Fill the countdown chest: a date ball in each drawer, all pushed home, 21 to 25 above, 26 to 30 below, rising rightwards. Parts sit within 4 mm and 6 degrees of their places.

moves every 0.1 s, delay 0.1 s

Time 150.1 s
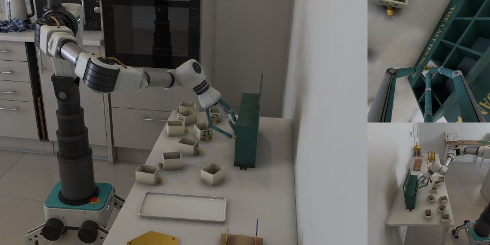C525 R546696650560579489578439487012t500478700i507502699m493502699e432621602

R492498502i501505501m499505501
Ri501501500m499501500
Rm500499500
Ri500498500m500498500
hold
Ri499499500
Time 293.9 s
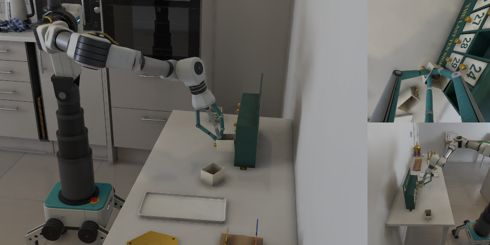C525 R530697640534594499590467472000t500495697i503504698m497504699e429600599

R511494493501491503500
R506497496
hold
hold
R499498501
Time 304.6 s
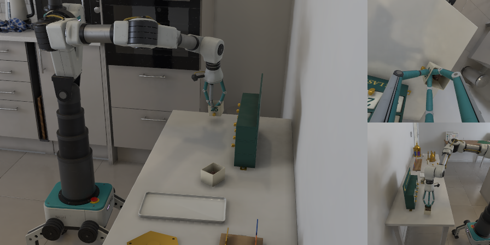C525 R529698714506598519527480594000t500496697i503505699m497505699e460597640

R483482436501540499500e465481449
R484484437501542499500e465482455
R484485438501543499500e464483459
R484484438501544499500
R484485438500544499500
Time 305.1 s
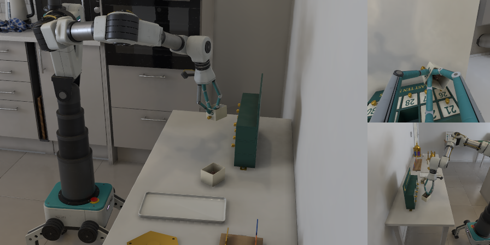C525 R524690687518597514573477564000t500496697i503505699m497505699e446588618

R485485437500543499500
R486485436500542498500e465508466
R488484433500540498500
R494486434502536498500
R503488439505530498500
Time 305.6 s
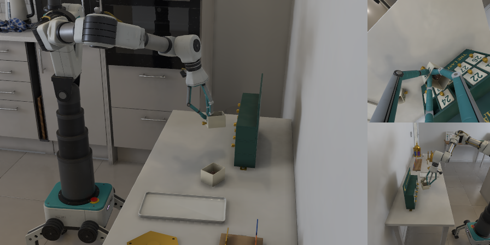C525 R519684659525597501596475510000t500496697i503505699m497505699e431587603

R512490451507522497500
R519493467507513497500
R519496482
R513497493
R506498499501500499500
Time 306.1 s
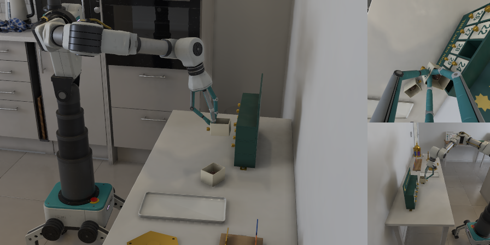C525 R524681639528596502594473479000t500496697i503505699m497505699e424590597

hold
R499498501
hold
R500499502499501499500
R502502503499504496500
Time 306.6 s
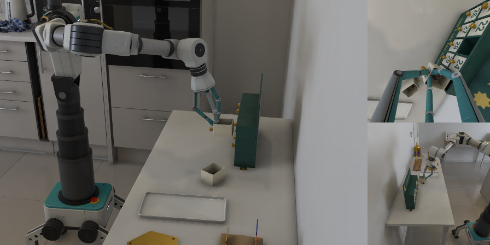C525 R526681639529596503594472479000t500496697i503505699m497505699e424591597

R505505505498507493500e499502499
R505505504498507493500
R504503504499505495500
R503503505
R501505506
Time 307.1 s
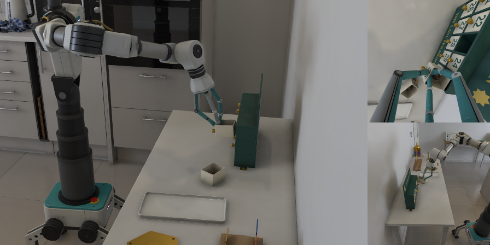C525 R528683640535594499590466473000t500496697i503505699m497505699e424591597

R501505505
R503501502500500501500
R506495498501498506500
R510491494503496511500
R514490492503492511500
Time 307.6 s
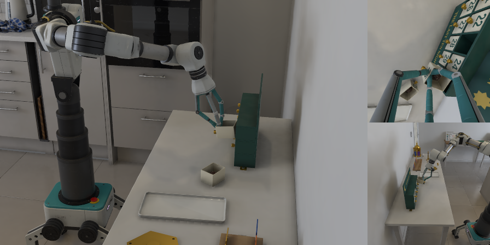C525 R529684640534594499590467472000t500496697i503505699m497504699e426592599

R516491490502489508500
R511495492
R506496496
R501498499500498500500
hold
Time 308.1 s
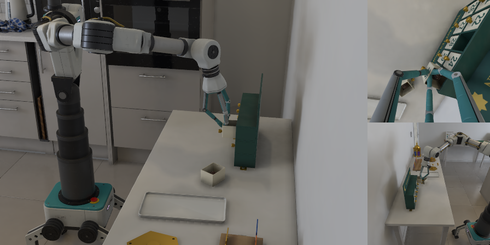C525 R534682637524597504596477482000t500496697i503505699m497505699e432590603

hold
hold
R510498499
R520498497e518501514
R519498497
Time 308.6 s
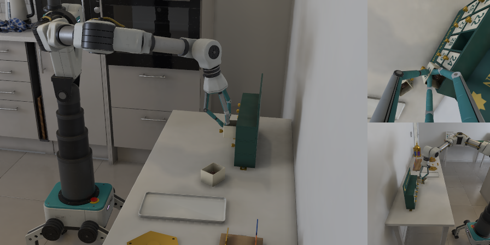C525 R536681637524597505596477482000t500496697i503505699m497505699e432591603

R512498499
hold
hold
R499499501
hold
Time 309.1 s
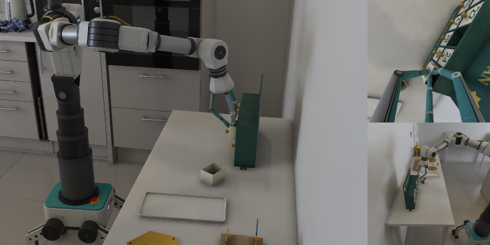C525 R540681636524597505596477482000t500496697i503505699m497505699e436590607

Rt500487500i504500501m496500501
Rt500490498
Rt500492496m496501500
Rt500488499i502501500
Rt500493502i502500500
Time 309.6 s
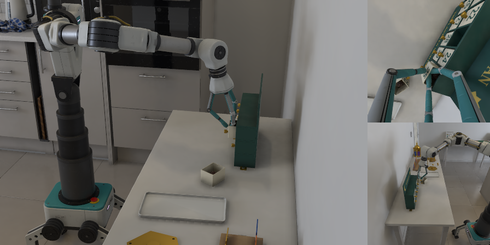C525 R540681636524597505596477482007t500486694i506504699m493504699e436590607

Rt500497503i503500500m498500500
Rt500502503i504500501m498500501
Ri505501501m497500501
Rt500501501i505501502m497501502
Rm496501502
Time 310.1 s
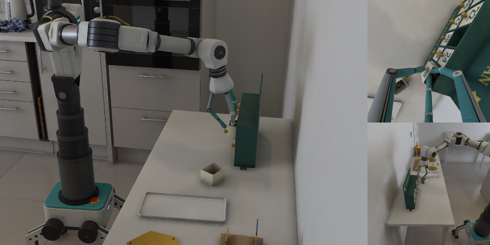C525 R540681636524597505596477482011t500480698i508504699m493504699e436590607

Ri505501502
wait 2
R500493501
R500486501
R499481501498501500500
R496481502495501499500i496499499m503499499
R491486503493501495500t500499500
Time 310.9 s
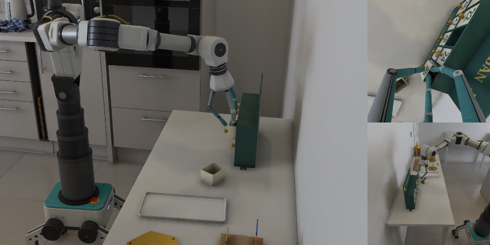C525 R540678636524597504596477482016t500481699i512505701m489505701e436589607

R485493503492501491500t500498501
R481500503492501487500t500498501i499500499
R481505504493501485500
R485510505495500483500t500499500
R490515505496500481500e474528477
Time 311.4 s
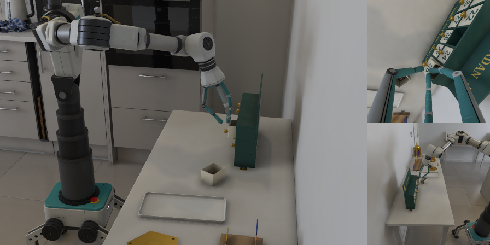C525 R536676635536593493591463484013t500479700i507504699m493504700e428588601

R496517503497499481500e478534480
R502515502497499482500e484532486
R510510500498500487500e495521494
R517505499e504510502
R521501498
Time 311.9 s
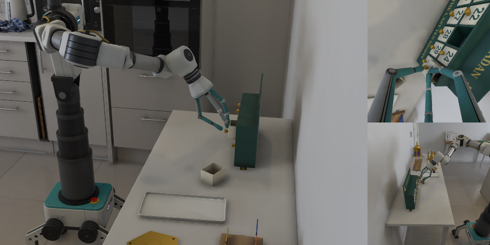C525 R536681636558581489580441486013t500478699i507504699m493504700e421599594

R521499498
R514499499m500501499
R506499500
R497498501m499501500
R492498502i501503501m499503501
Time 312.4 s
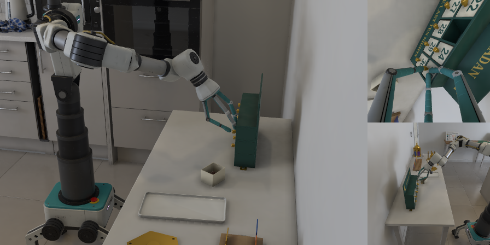C525 R543682635560580489578439486012t500478699i507502699m493503699e425599596

R492498502i501504502m498504502
R494498502i500501500m499501500
Ri500499500m500499500
hold
Ri500499500
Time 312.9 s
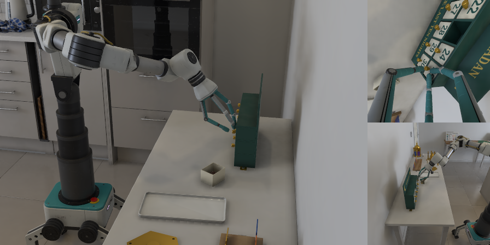C525 R542682635560579489578439486014t500478699i508505700m492505700e424600595

hold
R494498502500502501500t500505500i504502500m496502500
R487498503501506503500
R480499503503515506500t500505500
R477499501506526510500t500501500i500500499m500500499e511491508
R479501496509536512500t500503500i501500500m499500500e519489514
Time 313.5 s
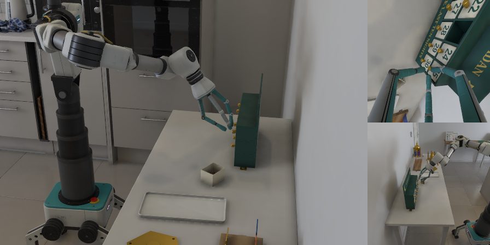C525 R537682635555582485579443477016t500483699i512507700m488507700e423599595

R484502490511543512500e522490516
R489503484512546511500i501501500e522495516
R493503480513548509500e520498515
R496504479513549506500e518500514
R497504479511549503500e516502512
